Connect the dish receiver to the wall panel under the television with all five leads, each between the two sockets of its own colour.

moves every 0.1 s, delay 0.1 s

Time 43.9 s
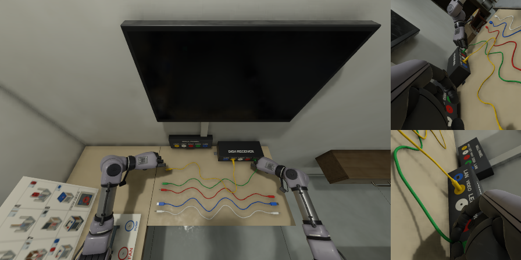C554 R593693326498588548409479535000t514538608i521551610m505545562r488543556l472540551e604640220 L452665315526591531405530491010t516471608i522436609m505457574r489460566l473462559e417648224 E500555

R500497511504500500500
R500497510504500500500
hold
R500495510
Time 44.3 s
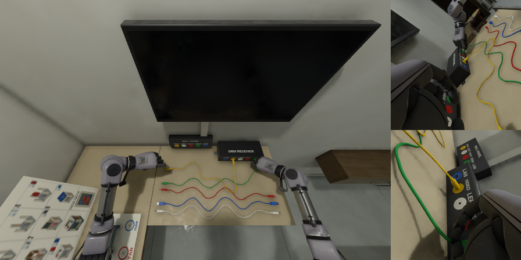C554 R593693328498586552409478534000t514538608i521551610m505545562r488543556l472540551e603640220 L452665315526591531405530491010t516471608i522436609m505457574r489460566l473462559e417648224 E500555

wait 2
R500494512t503511495i499491494
R500494514t503510496i499492495
Rt503509497
R500494514t503508497i500493496
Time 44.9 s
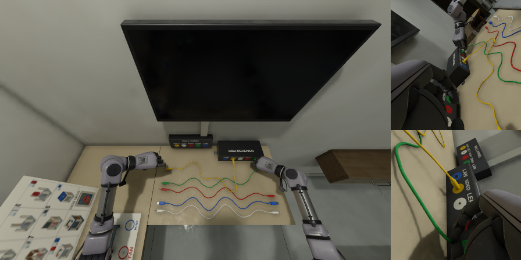C554 R593693328498586552409478534000t514538608i521551610m505545562r488543556l472540551e603640220 L452665315526591531405530491010t516471608i522436609m505457574r489460566l473462559e417648224 E500555

R500495510i499494496
R500496505t502508498
R500498501
R500499498
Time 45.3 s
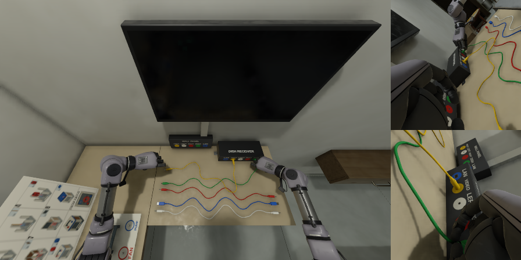C554 R593693328498585552409477534000t514537608i521551610m505545562r488543556l472540551e604640219 L452665315526591531405530491010t516471608i522436609m505457574r489460566l473462559e417648224 E500555

R500500498t502507498i500494496
hold
R500500499t502505498i500495497m500500501
Rt502503499i500496498m500499502r500499502l500499502
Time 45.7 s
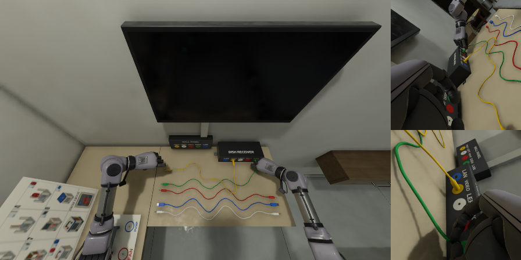C554 R593693327498585553409477534000t514538608i521552611m505545562r488543556l472540551e604640217 L452665315526591531405530491010t516471608i522436609m505457574r489460566l473462559e417649224 E500555

Ri500496497m500499503r500499503l500499503
Rm500499503r500499503
Rm500500503
R500500498
Rt502504498m500500501r500500501l500500501
Rt502505498i499495497
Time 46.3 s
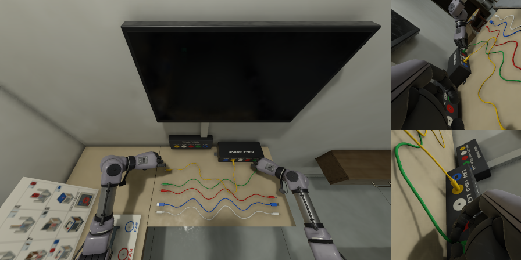C554 R593693327498585553409477534000t514538609i521552611m505544567r488542559l473539554e604640217 L452665316526591532405530491010t516471608i522436609m505457574r489460566l473462559e417649224 E500555

Rm500500499r500500499l500500499
Rt502506498i499494496m500500498
R500501498t502504498i499495497m500500499l500500499
R500501497t502499499i500502498m500499503r500499503l500499502
R500500495t502492500i501509498m500500506r500499506l500499505
R500498495t501490501i501511499m500500506r500499506l500499506
R500495496t501492500m500500505r500500504
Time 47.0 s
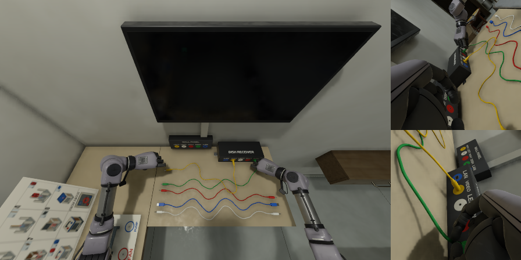C554 R593693326498585553409477534000t515536608i522556609m505543569r489540562l473538556e605640216 L452665316526591531405530491010t516471608i522436609m505457574r489460566l473462559e417649224 E500555

R500492496t500497500r500500502
R501485492
R501475487
R500475485500504499500
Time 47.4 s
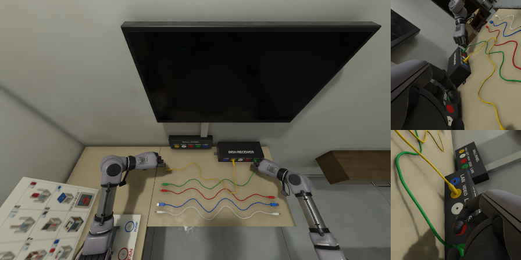C554 R593689323499585553409477534010t516529609i522564609m505543574r489540566l473538559e608638213 L452665316526591531405530491010t516471608i522436609m505457574r489460566l473462559e417649224 E500555

R499481486501510498500
R498487486501515498500
R498489484501517498500
R500490482501518498500
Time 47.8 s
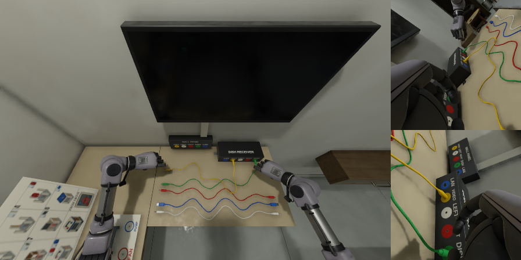C554 R593680317508585553413479546010t515529609i522564609m505543574r489540566l473538560e613634202 L452665315526591531405531491010t516471608i522436609m505457574r489460566l473462559e417649224 E500555

R501491479501518498500
R501493477501518498500
R501494476501518497500
R502496474502518497500
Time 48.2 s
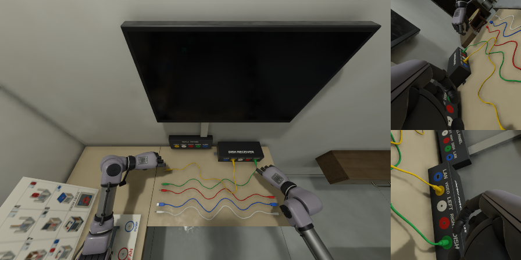C554 R594676308524584549428481567010t515529609i522564609m505543574r489540566l473538560e609635189 L452665315526591531405531491010t516471608i522436609m505457574r489460566l473462559e417649224 E500555

R503497473502518497500
R504499473501518497500
R504501472500518497500
R503502473501518497500
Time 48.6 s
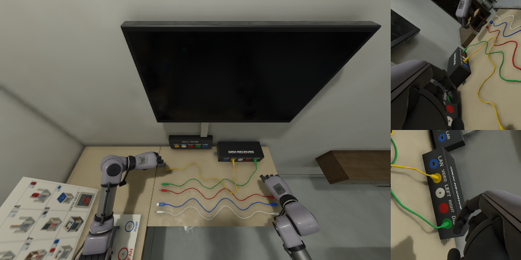C554 R596675296540582542448482583010t515529609i522564609m505543574r489540566l473538560e598638176 L452665315526591531405531491010t516471608i522436609m505457574r489460566l473462559e417649224 E500555

R504504473501518497500
R504505473501518497500
R504506474500518497500
R504508475500518497500
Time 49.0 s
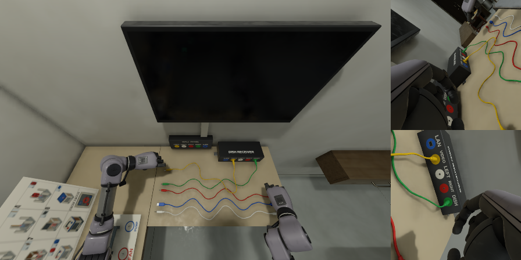C554 R598676283552579531472482594010t515529609i522564609m505543574r489540566l473538560e584639166 L452665315526591531405530491010t516471608i522436609m505457574r489460566l473462559e417649224 E500555

R504509477501518497500
R504511479501517497500
R503512481500518497500
R503513484500518497500
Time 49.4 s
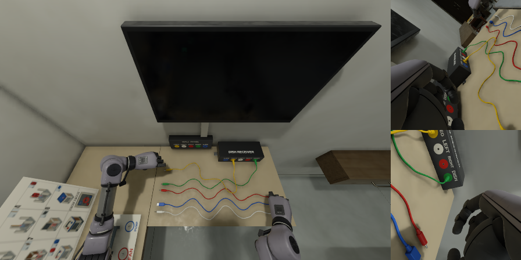C554 R600680272562577516497482598010t515529609i522564609m505543574r489540566l473538560e571640161 L452665315526591531405530491010t516471608i522436609m505457574r489460566l473462559e417649224 E500555

R502514487501517497500
R502517489501514497500
R501520492500507499500
R501517495
